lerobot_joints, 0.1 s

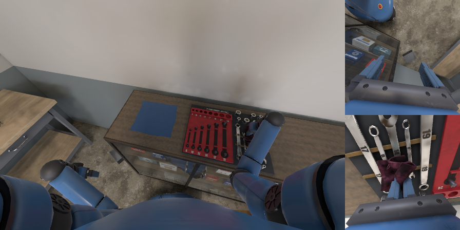R joints 39 16 100 5 -106 -21, 463 -503 1042, 19 -6 -98, 28 96 0, 11. L joints 54 -8 123 6 -111 -52, 278 450 1003, 12 0 -99, 0 100 0, 94. Torso joints 825. Base. Camera 105 -2 1743, 60 -3 -80, -5 -100 0
{"right_j1.pos": 39.0, "right_j2.pos": 16.4, "right_j3.pos": 100.2, "right_j4.pos": 4.6, "right_j5.pos": -106.1, "right_j6.pos": -20.9, "right_grip.pos": 12, "left_j1.pos": 53.8, "left_j2.pos": -8.1, "left_j3.pos": 123.0, "left_j4.pos": 6.0, "left_j5.pos": -110.6, "left_j6.pos": -51.7, "left_grip.pos": 100, "t1.pos": 825.1, "forward.pos": 0.0, "left.pos": 0.0, "turn_left.pos": 0.0}

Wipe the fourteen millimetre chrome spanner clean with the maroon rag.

{"right_j1.pos": 40.2, "right_j2.pos": 13.6, "right_j3.pos": 102.8, "right_j4.pos": 5.0, "right_j5.pos": -105.9, "right_j6.pos": -21.9, "right_grip.pos": 6, "left_j1.pos": 53.8, "left_j2.pos": -8.2, "left_j3.pos": 123.2, "left_j4.pos": 6.0, "left_j5.pos": -110.6, "left_j6.pos": -51.7, "left_grip.pos": 100, "t1.pos": 825.1, "forward.pos": 0.1, "left.pos": 0.0, "turn_left.pos": 0.0}
